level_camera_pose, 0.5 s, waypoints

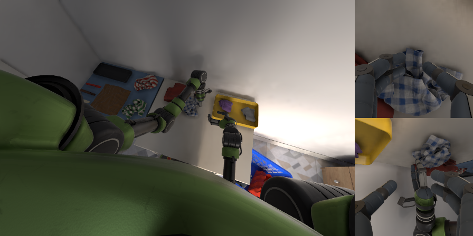R 241 699 320, -37 58 73, -89 0 -45, 51, tips 0 -35 146, 12 33 146, -12 33 146. L 155 782 472, 4 98 17, 26 15 -95, 25, tips 0 21 145, 12 -20 147, -12 -20 146. Base. Camera 1610, 0 92 39, 100 0 0
R560675330463558573411500455051t500500500i500500500m500500500 L539695368504598517526515405025t500500500i500500500m500500500 B500500500

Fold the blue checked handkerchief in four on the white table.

Ri500501500 L538706367504599515526514404025
